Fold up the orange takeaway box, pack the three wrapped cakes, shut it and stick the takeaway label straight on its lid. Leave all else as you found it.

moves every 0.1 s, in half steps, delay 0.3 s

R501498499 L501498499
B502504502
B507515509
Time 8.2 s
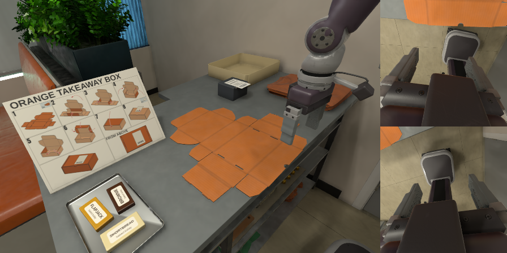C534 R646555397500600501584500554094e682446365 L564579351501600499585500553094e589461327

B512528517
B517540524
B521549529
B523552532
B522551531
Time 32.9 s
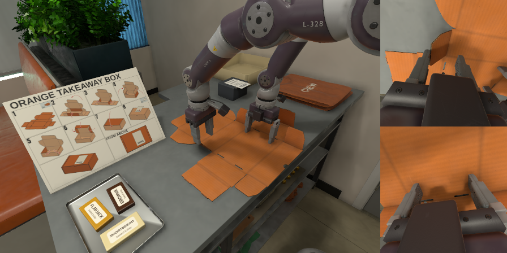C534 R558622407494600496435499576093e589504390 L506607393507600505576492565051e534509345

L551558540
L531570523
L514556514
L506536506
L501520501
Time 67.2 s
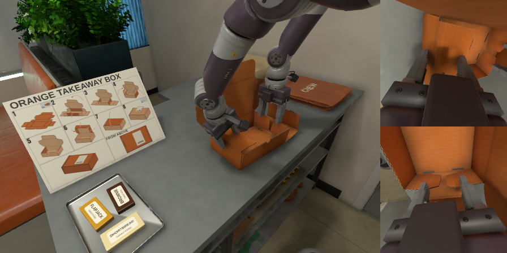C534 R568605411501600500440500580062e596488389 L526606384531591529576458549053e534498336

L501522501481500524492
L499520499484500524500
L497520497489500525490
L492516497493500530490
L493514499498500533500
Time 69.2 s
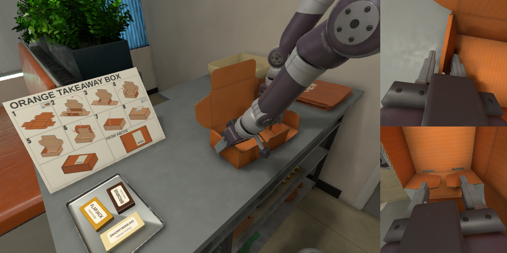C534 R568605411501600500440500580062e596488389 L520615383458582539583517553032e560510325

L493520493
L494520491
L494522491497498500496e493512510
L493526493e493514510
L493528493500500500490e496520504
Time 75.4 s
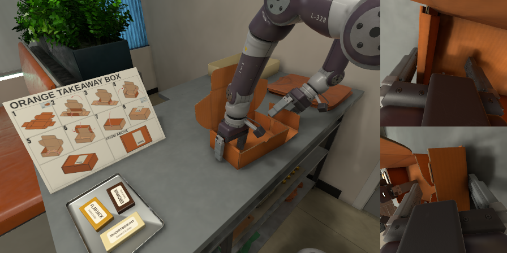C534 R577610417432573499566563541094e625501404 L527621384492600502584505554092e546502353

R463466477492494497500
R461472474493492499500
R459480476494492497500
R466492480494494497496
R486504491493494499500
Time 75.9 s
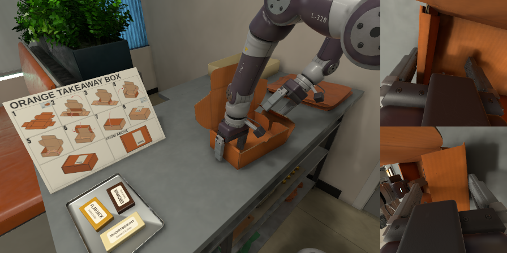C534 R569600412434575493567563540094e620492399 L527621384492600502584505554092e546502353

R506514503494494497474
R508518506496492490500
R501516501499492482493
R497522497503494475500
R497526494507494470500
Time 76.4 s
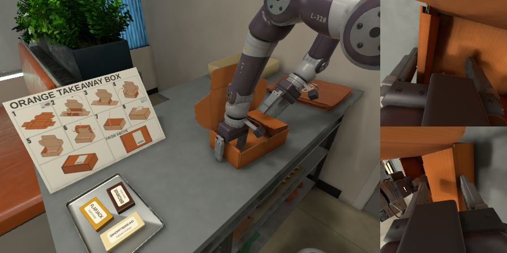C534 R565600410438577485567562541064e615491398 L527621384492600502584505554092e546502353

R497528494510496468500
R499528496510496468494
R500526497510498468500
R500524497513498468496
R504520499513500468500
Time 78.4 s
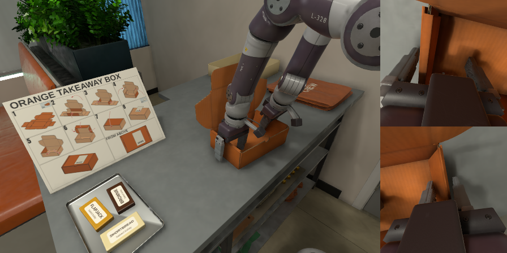C534 R567614414492590542584484551036e593497378 L527621384493600503584505554094e546502353

R510506507516498507500
R510508507511500503500
R510512507506500500500
R510518507
R511520506
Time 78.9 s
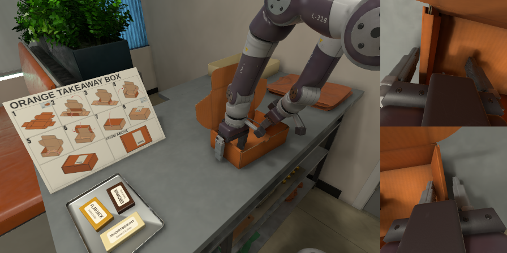C534 R568614415482581555584484551036e599502373 L527621384493600503584505554094e546503353

R513520504
R511520503
R513524504501500496493
R513526504
R511528506501500499492
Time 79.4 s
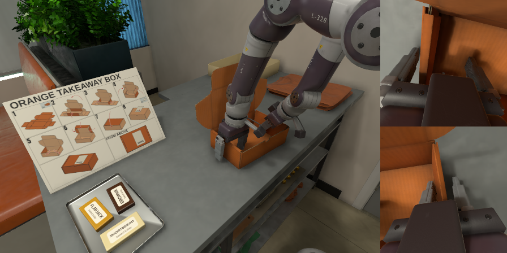C534 R568617416481580556585484551035e599505373 L527621384493600503584505554094e546503353

R511528506
R511526506
hold
hold
hold
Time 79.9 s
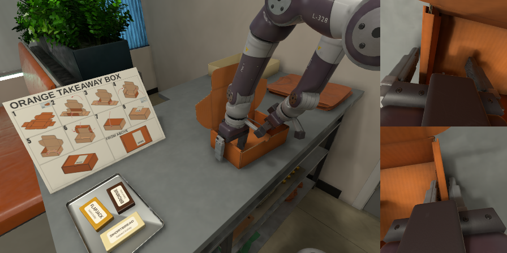C534 R568618415482581555584484551023e599506373 L527621384492600503584505554094e546503353

hold
hold
R510524507
hold
R510526507
R510524507507500499520 L497508497
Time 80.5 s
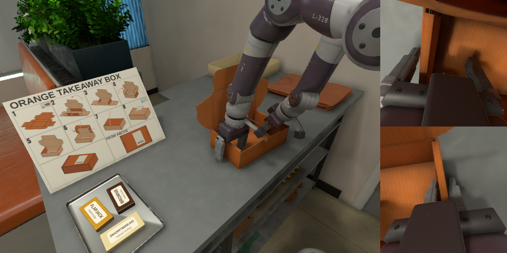C534 R568619415482582555584484551023e599506373 L527621384492600503584505554094e546503353

R510508510507498499500 L497472497496502501500
R508488514506498500514 L497428494499502499500
R503464514496500496500 L493398490503502494500
R501446504483504489500 L487396473504502493500
R500434497475506483500 L479402456504502493500
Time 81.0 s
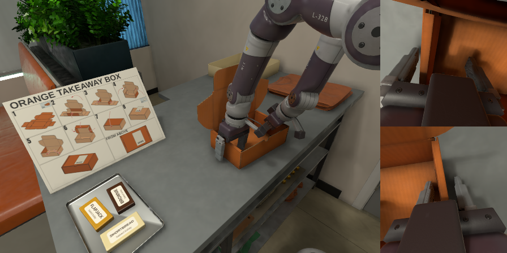C534 R569619415483582554584483552043e599506373 L527620384493600502584505554094e546501353

R499434496470506481500 L471416442503502492500
R500438497469506483500 L467438432503502492500
R506444500469506483500 L465456428503502492500
R530450487468506484500 L478472446
R558452471465508484500 L490486473
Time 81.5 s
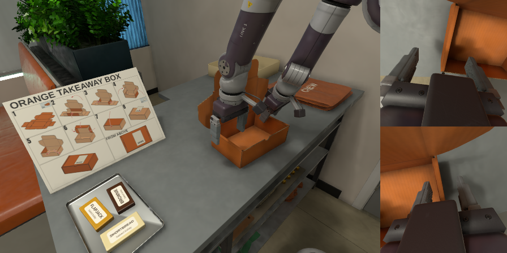C534 R568605417493591540584483552051e596488379 L523595376500600506585497553094e543479340

R562464472468504496500
R547480488472500511500
R535486499476498518500
R531488503479498521500
R538490513486494517500 L501500499
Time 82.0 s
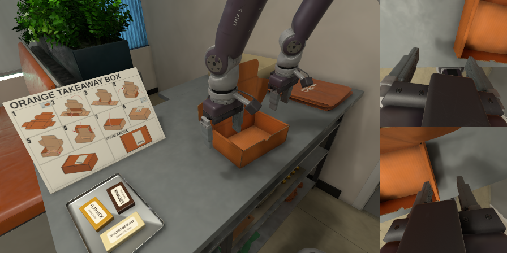C534 R577592414505599514585488552051e601474385 L518589365504600508585492552094e539472332

R551492526494486508500
R558494533500482503500
R558498533501482501500
R542498523503486500500
R520498509
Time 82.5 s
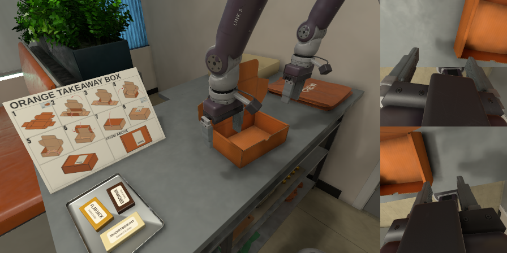C534 R587589418491600500582507557051e613469393 L518589365504600507585493552094e539472332

hold
hold
hold
hold
B500502499
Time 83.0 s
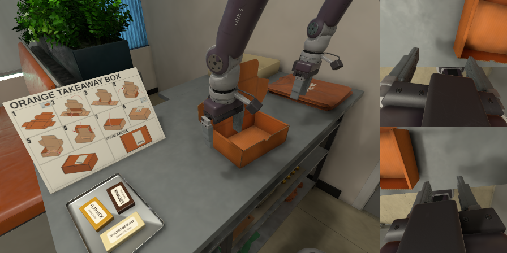C534 R596589423491600500576507565051e619469396 L518589365504600507585493552094e539472332

B501512492
B503526481
B505540472
B506550466
L494500494501500499500 B507552465
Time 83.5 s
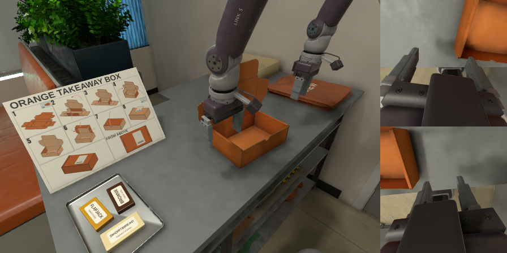C534 R596589422491600500576507564051e618469395 L518589366504600507586493551094e538472332

B506547468
B504535475
B502518486
L511496503
hold
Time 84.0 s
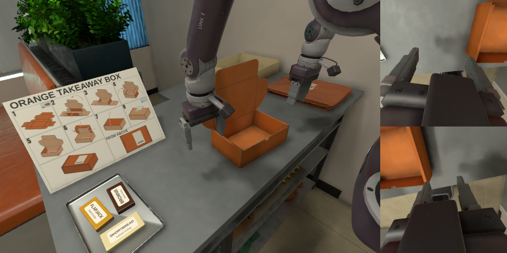C534 R588589411492600501583506555051e608469382 L503589364505600507591492541094e521472328

hold
hold
hold
hold
hold
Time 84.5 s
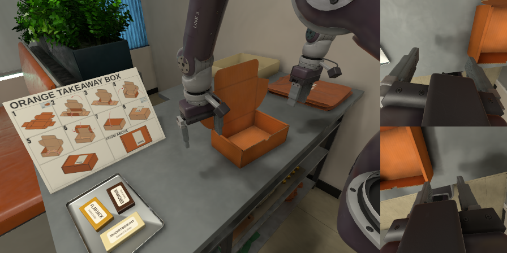C534 R589589410491600501585507553051e606469380 L503589365505600507592493539094e518472328

hold
L510522487499516501500
L510542473500532503500
L485540459500538503500
L455526449500538503472
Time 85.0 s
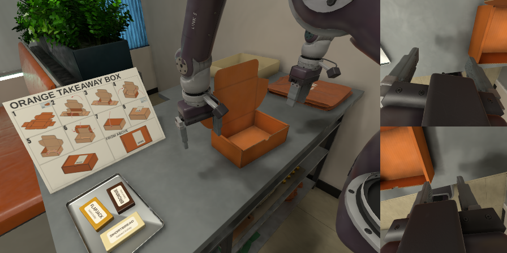C534 R588589410491600501585507553051e606469380 L502589364505600507592493539094e518472328

L440518444499538504500
L437514444499538504500
L438514443499540504500
L438514443499540504500
L438514446499538504500
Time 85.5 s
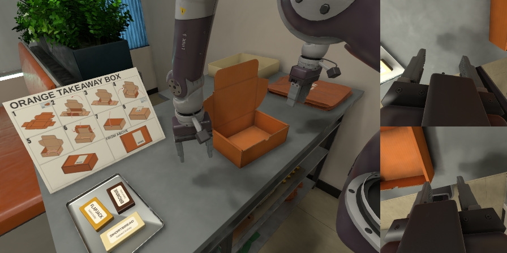C534 R588589410491600501585507553051e606469380 L495597354505600505600495507066e511477327

L438514446499538504500
L437514444497538506500
L438514446497538506500
L440514444499538504500
L438514443499538504500
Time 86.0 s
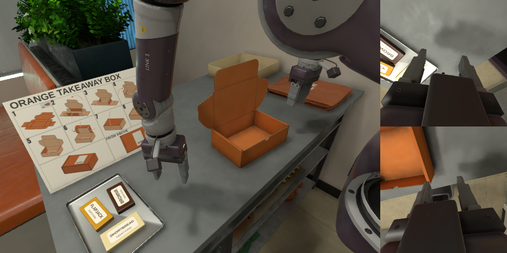C534 R588589410491600501585507553051e606469380 L479602340505600503595496470066e498481319

L437514444499538504500
L438512446497538506500
L438512446497538506500
L441512449499536504500
L463508466497522503500
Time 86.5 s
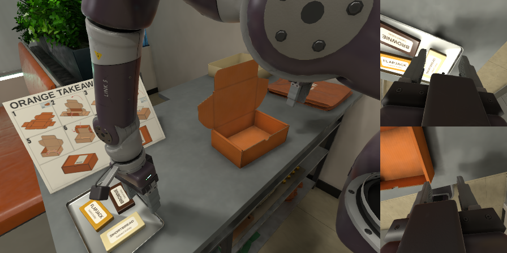C534 R588589409491600501585507553051e606469380 L462606326503600501579498438066e488486309

L487500487
L500496500500500503500
hold
hold
hold
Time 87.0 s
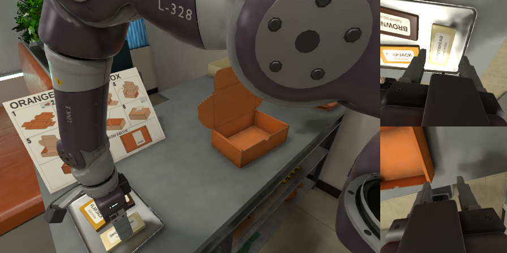C534 R587589409491600501585507553051e606469380 L450609316501600499562499421066e483491303

hold
L499530504
L497560508
L499560507
L501542501
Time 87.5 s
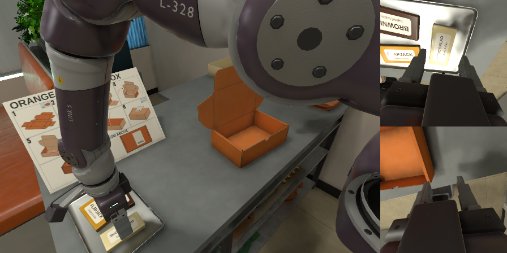C534 R588589409491600501585507553051e606469380 L450609316500600500562500421066e483491303

L501522499
L503508497
hold
hold
hold
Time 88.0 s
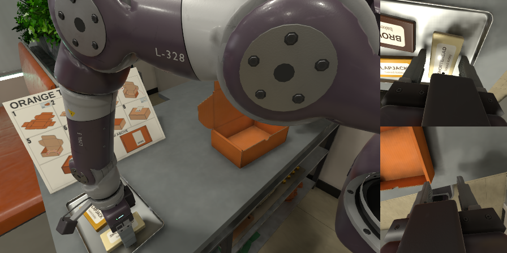C534 R587589409491600501585507553051e606469380 L450622318501600499562499421066e480502305

L500498500500500500479
hold
hold
hold
hold
L503498500500500500495
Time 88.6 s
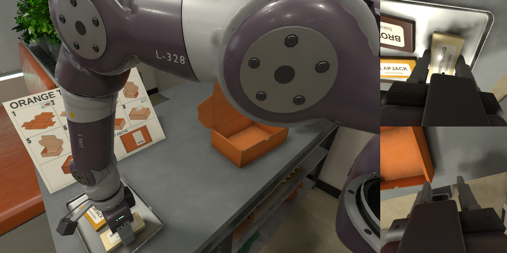C534 R588589409491600501585507553051e606469380 L450622318500600499562499421049e480502305

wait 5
L504498499
hold
hold
hold
R490502518499500501500 L501478499
R477506539499498504500 L503456500
R474508551499498504500 L511428509500490500500
R477506551499498507460 L525412517499478499500
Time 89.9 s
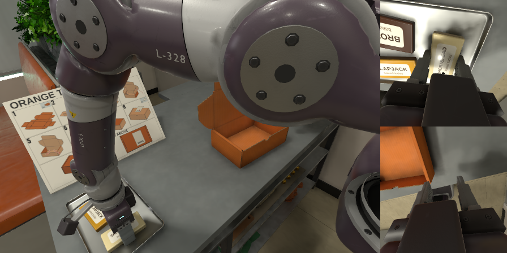C534 R588589409491600501585507553051e606469380 L450622318500600499562499421049e480502305

R500488548504496518460 L552430539500470497500
R521470547510494530460 L575458559500466497500
R528460551512494535488 L587474569500464497500
R519456557514494537500 L590478571501462496500
R500456559514494537500 L590482571501462496500
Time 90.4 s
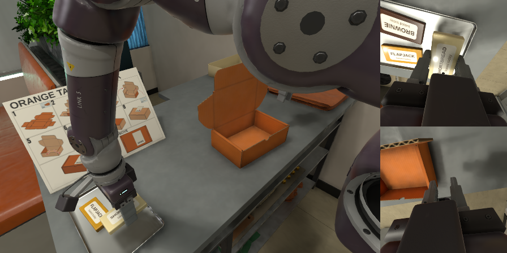C534 R582590422484599500583513554013e607475385 L455605322500600499572499431049e486487306

R478458558512494535500 L590482571501464496500
R463462556511494534500 L589484570501464496500
R459464552512494533500 L589482570501464496500
R473476530510496521500 L590482571501462496500
L590482571501462496500
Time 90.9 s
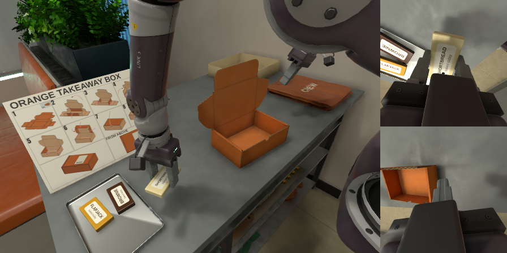C534 R584579436454588509573532561000e620474388 L478600340502600499591498459049e500480319

L589482570501464496500
L589484570501464496500
L590490571501462496500
L590496571501462496500
L590498571501464496500
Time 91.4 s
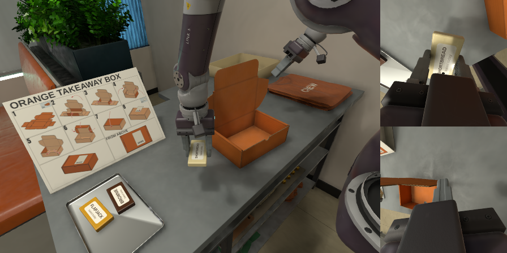C534 R579575444441580512565538565000e621477390 L501595359503600500600497491049e517476330

L590498571501464496500
L590498571501462496500
L590498571501462496500
L590498569501464496500
L590498569503466497500
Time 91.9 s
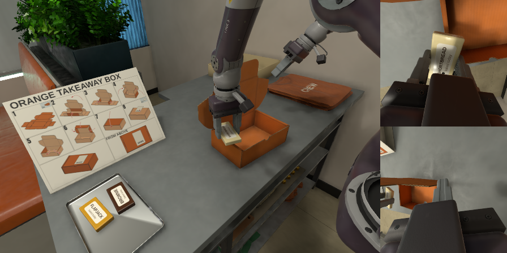C534 R579575444441580512565538565000e621477390 L525594378505600501597495525049e533479339

L590498571501478499500
L587502569501490499500
L572528556
R497498497 L553556543
L530568521
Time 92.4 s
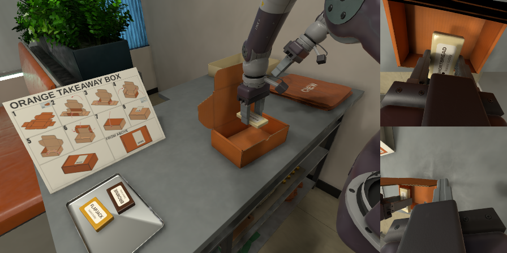C534 R579575444441580512566538565000e621477390 L549594397505600502585494553049e548487346

L513568507
L504568501
L504566501
L506554500
L504540499
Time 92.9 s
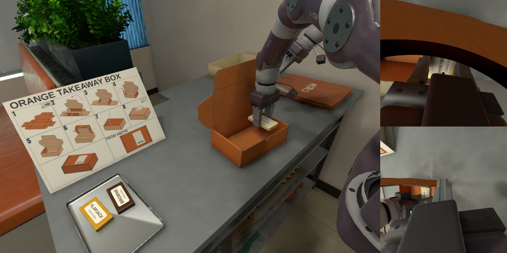C534 R579575444441580512566538565000e621477390 L561608406505600502584494554049e555504352

L501526499
L501514499501500499510
L501504499501500499506
hold
L500500497
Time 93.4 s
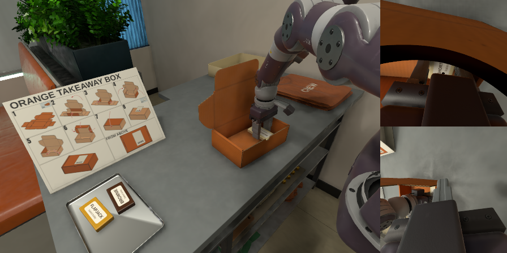C534 R579575444441580512565538565000e621477390 L561621407506600503584494554049e555516354

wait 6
R499498496
hold
hold
R499496496
hold
L500494497
R500498497 L499470496
L496440496
L493410496
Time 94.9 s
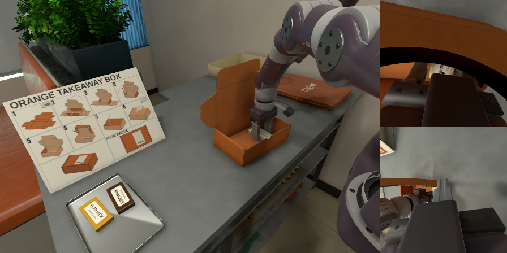C534 R579575443441580512565538565000e621476390 L562622407506600503584493554055e555516354

L487394490
L466408471
L442434450
R499498496500500500500 L423464436497498500500
L411484427497496503500
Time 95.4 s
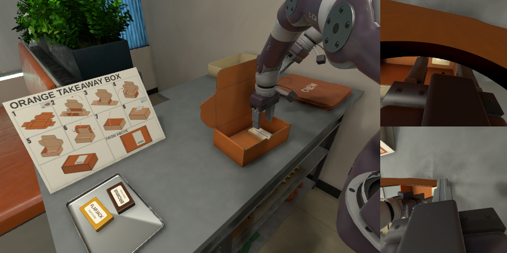C534 R579575443441580512565538565000e621476390 L560605406506600504584493554055e554501351

L409494424497494503500
L409496424497494503503
L409496424497494503500
L407496423497494503500
L409496424497494503500
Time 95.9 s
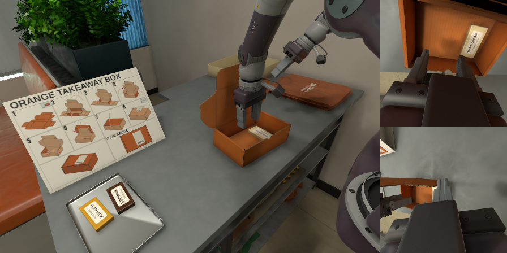C534 R579575443441580512565539565000e621477390 L541596391506600504583493556055e543484344

L407496426497492503500
L403496430
L399496443499494501500
L391498464497492503500
L386502481497494503500
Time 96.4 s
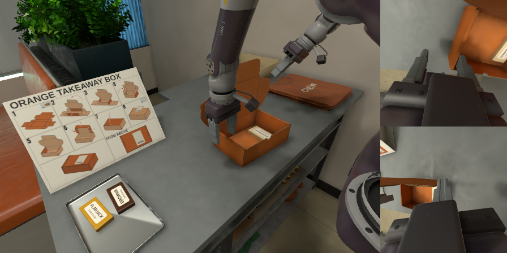C534 R579575443441580512565539565000e621477390 L517595372504600503579495561058e527478336

R500498500 L386508475497494503500
L391514461499494504500
L396520448499494504500
L399522443499494504500
L399522443499492504500
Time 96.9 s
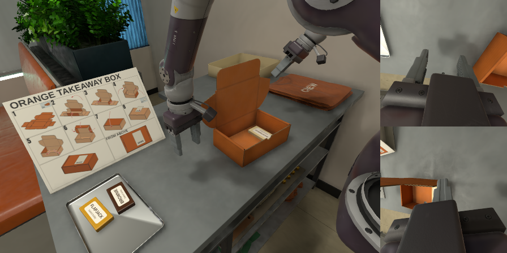C534 R579575443441580512565539565000e621477390 L489595363504600501576496565058e510481329

L399522443
L400522441499494501500
L401520443499492504500
L401520443499492504500
L400522441499494504500
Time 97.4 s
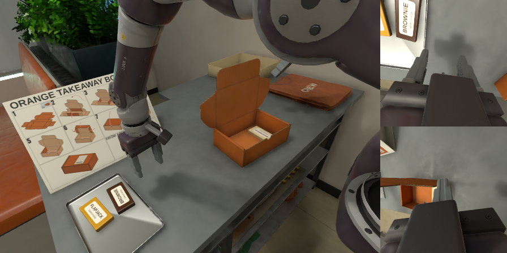C534 R579575443441580512565539565000e621477390 L461601349502600501573498569058e495490320

L400522441499494504500
L407520446499494504500
L442512464
hold
hold
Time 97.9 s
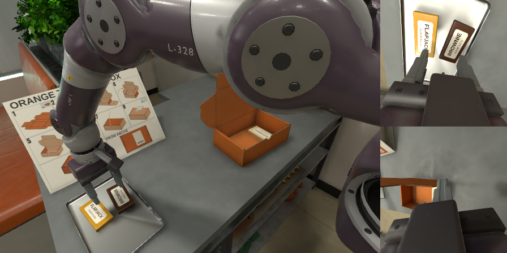C534 R578575443441580512565538565000e621477390 L435607335501600500568499573058e482505310

hold
L501498499500500500500
L501504499
L500532497
L500560500
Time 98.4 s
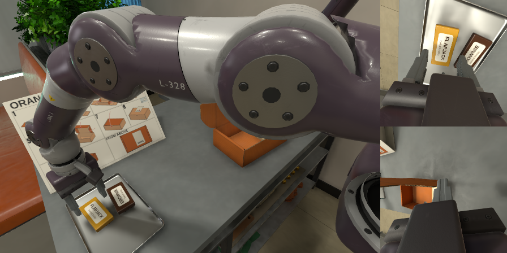C534 R578575443441580512565538565000e621477390 L427609331500600499567500574058e479511307

L501560499
L501542499
L501520499
L501508499501502501487
hold
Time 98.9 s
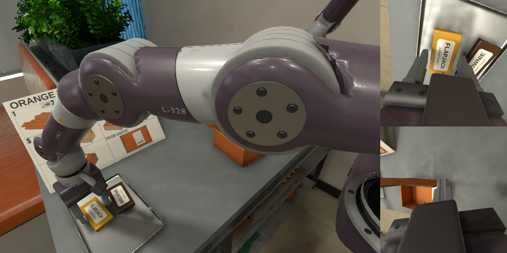C534 R578575443441580512565538565000e621477390 L427619331501600499567500574058e478521307

L501498499500500500500
L501498499
hold
L501498499500500500495
hold
